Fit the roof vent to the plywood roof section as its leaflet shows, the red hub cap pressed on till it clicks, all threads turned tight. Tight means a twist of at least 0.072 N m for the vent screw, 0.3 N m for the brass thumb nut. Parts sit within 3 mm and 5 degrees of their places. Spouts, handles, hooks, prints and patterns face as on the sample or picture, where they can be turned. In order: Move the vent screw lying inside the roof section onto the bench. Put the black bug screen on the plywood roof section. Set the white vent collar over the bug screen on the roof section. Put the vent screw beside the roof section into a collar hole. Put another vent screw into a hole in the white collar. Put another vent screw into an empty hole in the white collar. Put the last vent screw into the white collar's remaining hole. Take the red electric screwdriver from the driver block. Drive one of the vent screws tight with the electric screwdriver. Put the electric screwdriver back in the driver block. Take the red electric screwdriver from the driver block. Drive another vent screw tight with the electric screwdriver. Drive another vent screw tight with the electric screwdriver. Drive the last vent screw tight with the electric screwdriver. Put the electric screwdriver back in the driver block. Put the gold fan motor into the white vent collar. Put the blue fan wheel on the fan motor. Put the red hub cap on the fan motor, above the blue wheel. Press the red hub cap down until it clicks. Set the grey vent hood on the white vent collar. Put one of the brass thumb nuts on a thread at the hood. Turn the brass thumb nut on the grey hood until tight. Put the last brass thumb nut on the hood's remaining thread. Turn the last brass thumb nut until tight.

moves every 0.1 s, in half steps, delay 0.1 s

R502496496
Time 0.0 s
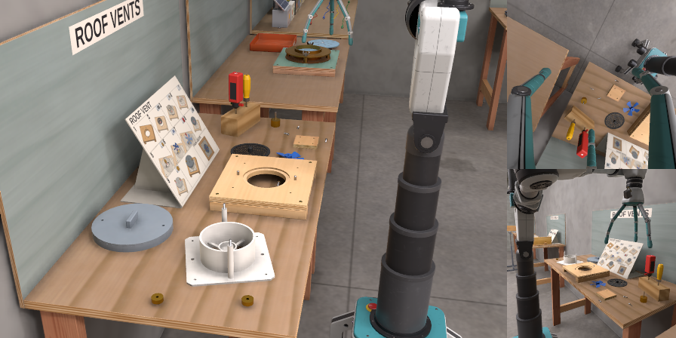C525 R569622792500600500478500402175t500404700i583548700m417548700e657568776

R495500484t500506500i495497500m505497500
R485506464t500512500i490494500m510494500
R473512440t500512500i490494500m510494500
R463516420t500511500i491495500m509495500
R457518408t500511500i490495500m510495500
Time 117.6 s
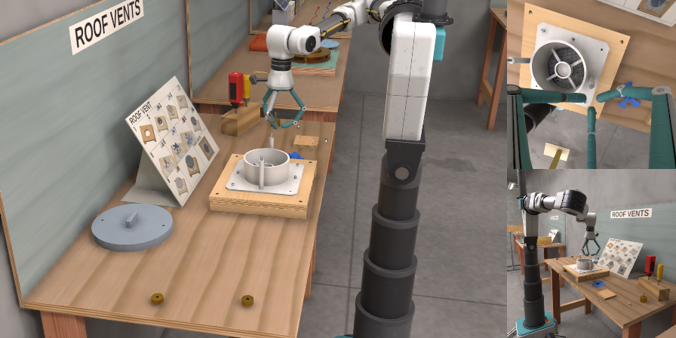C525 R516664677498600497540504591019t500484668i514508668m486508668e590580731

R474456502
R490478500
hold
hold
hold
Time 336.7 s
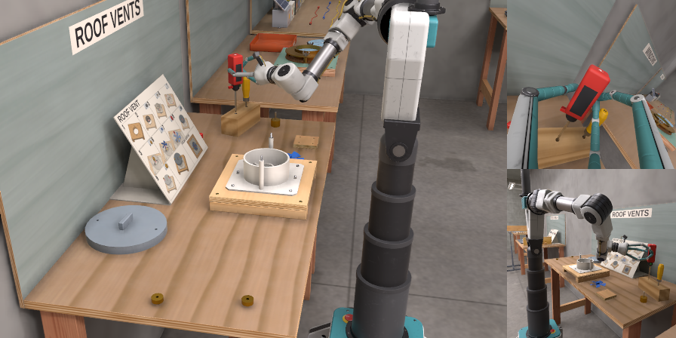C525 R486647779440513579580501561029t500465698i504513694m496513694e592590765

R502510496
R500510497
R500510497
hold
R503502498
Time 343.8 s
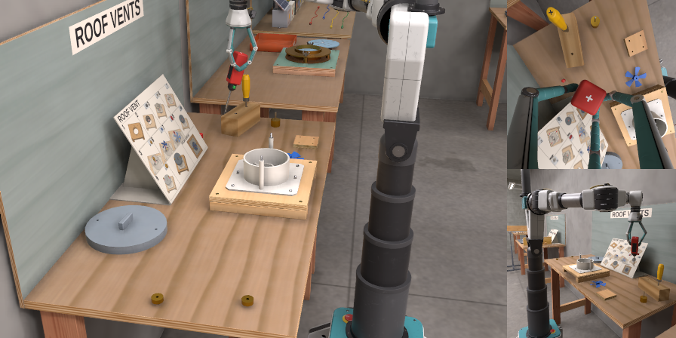C525 R488638741499600501535501406028t500465698i503513693m496513694e577578762

R511500350499560498500e463502487
R511500350500560500500e455502483
R511498350500560500500e451500481
R512500352500560500500e442500476
R512500352499560498500e436500470
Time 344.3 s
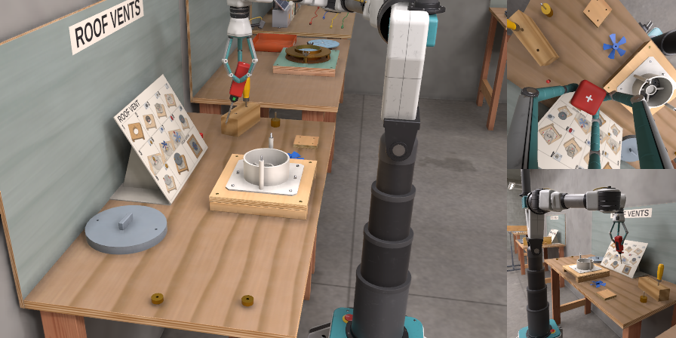C525 R489638714500600501498501400028t500465698i503513693m496513694e569579760

R511500350499562498500e429502465
R512498352500560500500e430502462
R512502362500556500500e429504458
R510506378500550500500e440504462
R509520411500536500500
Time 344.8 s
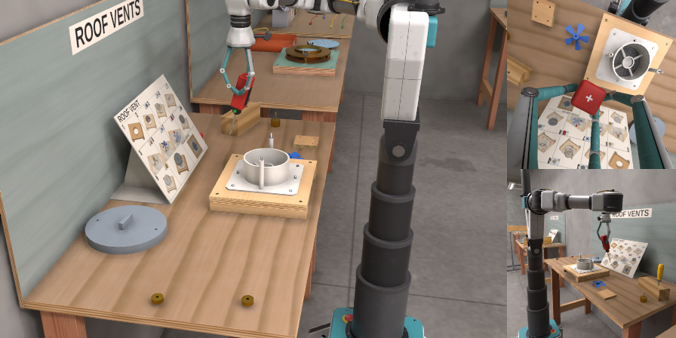C525 R491640683501600501455501411028t500465698i503513693m496513694e551579750

R506532444498524501500
R504542472
R503542488
R502528496
hold
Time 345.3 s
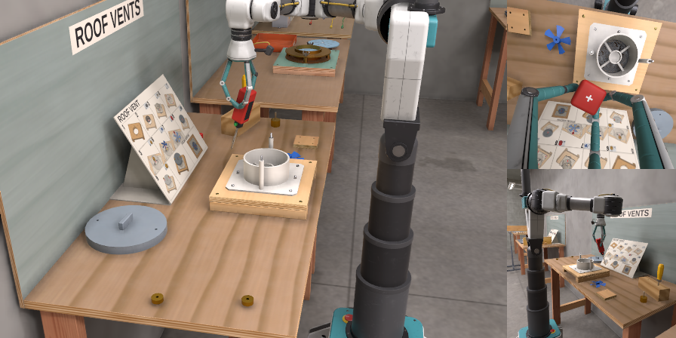C525 R492647676501600500446500416028t500465698i503513693m496513694e548583748

hold
hold
R502496496
R502496496502500499500
hold
hold
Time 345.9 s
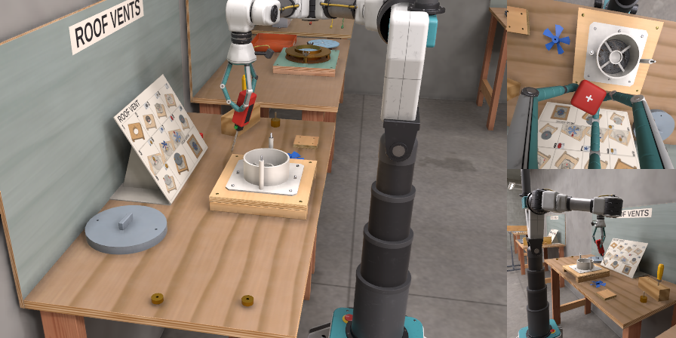C525 R492648676501600500446501416028t500465698i503513693m496513694e548583747

hold
R500494497495500494500
R497492500492500486500
R496492501487500480500
R497494502487500475500
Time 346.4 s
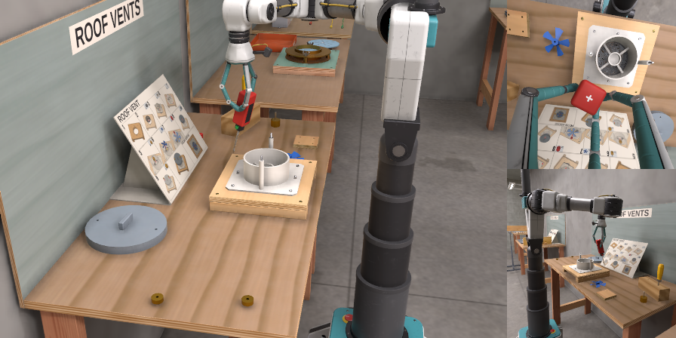C525 R492648676507600497446501416028t500465698i503513693m496513694e547583747

R497494502485500474500
R497494502487500475500
R497498500487500480500
R499502498491500484500
R502502499
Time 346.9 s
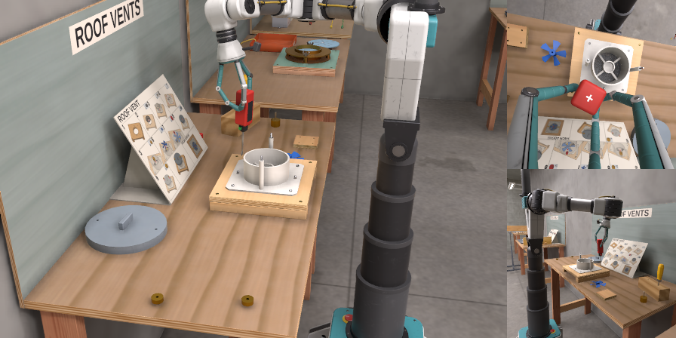C525 R492648676522597488446501416028t500465698i503513693m496513694e545584745

hold
R502498499499500498500
hold
hold
hold
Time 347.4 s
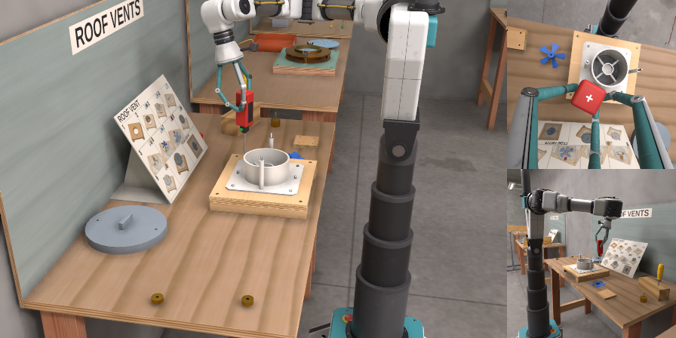C525 R492648677525596486446501416028t500465698i503513693m496513694e545585745

R502498496
R502502496499502498500
R502504496
R502504499
R502504499
R502504499
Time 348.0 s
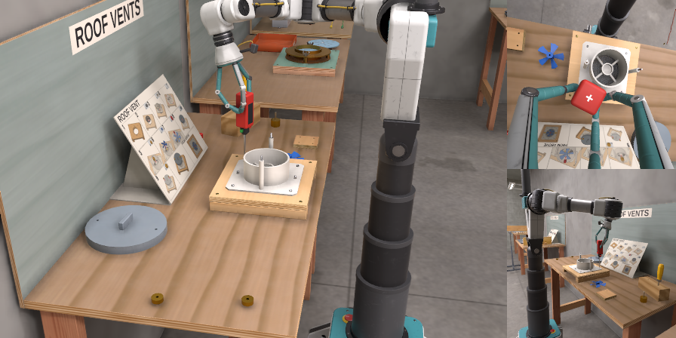C525 R492650676526595485446501416028t500465698i503513693m496513694e545585745

R502504496
R500502497
R502502496
hold
R503500498
